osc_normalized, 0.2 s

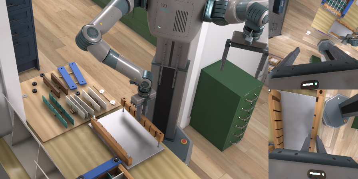R 479 -39 961, -1 0 -100, -80 59 0, 23. L 576 360 1453, 0 0 -100, 0 -100 0, 128. Base. Camera 1837 224 2320, -74 -17 -65, -28 96 7

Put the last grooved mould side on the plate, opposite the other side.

[0.001, 0.000, -0.011, 0.000, 0.000, 0.000, 1.00, 0.000, 0.000, 0.000, 0.000, 0.000, 0.000, -1.00, 0.000, 0.000, 0.000]
